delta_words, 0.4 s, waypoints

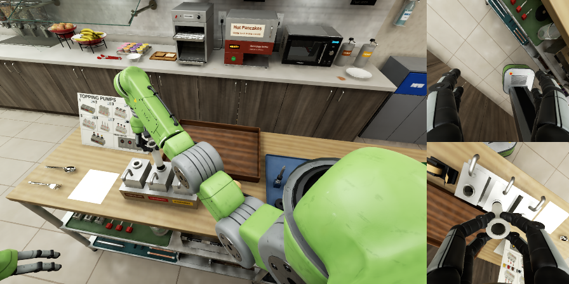R -227 508 490, 0 100 0, -93 0 -37, 7, tips 19 -12 145, 18 11 145, -18 12 145, -18 -11 145. L -509 618 93, 0 100 0, 82 0 57, 126, tips 18 74 147, 18 -74 147, -18 -74 147, -18 74 147. Base. Head -35 45. Camera 807, 0 71 71, 100 0 0

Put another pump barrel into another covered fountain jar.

R right 5 down 68 away 3 tipleft 2 close 7t499503499i500497499m500493497r500507497 L right 1 B500500500
